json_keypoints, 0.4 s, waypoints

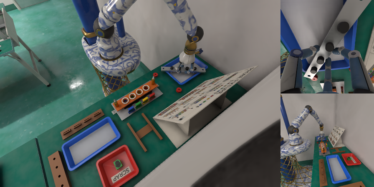R 414 317 38, -1 0 -100, 77 -64 0, 34, tips 0 -31 146, 17 14 144, -18 14 144. Base. Camera 746 -204 678, -46 26 -85, 57 82 -5
{"arm": {"points": [415.2, 317.7, 158.4, 393.4, 334.7, 38.5, 435.0, 299.7, 38.3], "thumb": [0.0, -30.8, 146.5], "index": [17.5, 13.7, 143.9], "middle": [-17.8, 13.8, 143.9]}, "base": [0.0, 0.0, 0.000]}

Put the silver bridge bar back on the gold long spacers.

{"arm": {"points": [415.3, 317.9, 170.9, 399.2, 330.1, 50.9, 429.4, 304.8, 50.8], "thumb": [0.0, -13.7, 140.4], "index": [14.0, 1.1, 141.0], "middle": [-14.4, 1.2, 140.9]}}
